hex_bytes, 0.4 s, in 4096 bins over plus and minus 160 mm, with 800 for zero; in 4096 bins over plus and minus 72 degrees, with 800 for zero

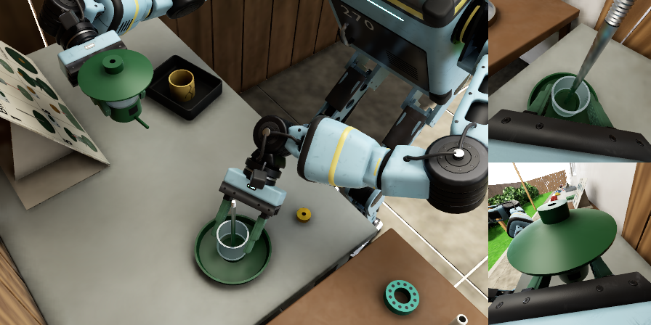R -198 640 611, 59 31 -74, -78 0 -62, 59. L -1 832 442, -38 64 -67, -87 -1 49, 59. Camera 889, 2 80 60, 100 -2 0

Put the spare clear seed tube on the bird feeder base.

8008008008008008009A577B7F6864800800800986
